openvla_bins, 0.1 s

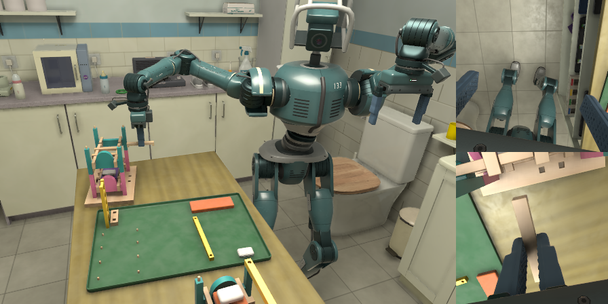R -305 -36 1143, -3 89 45, -20 -45 87, 12. L 428 -84 830, -4 89 45, -99 2 -11, 110. Base. Camera 691, 4 -89 -45

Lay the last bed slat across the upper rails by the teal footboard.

112 120 131 128 128 128 21 128 128 128 128 128 128 255 128 128 128
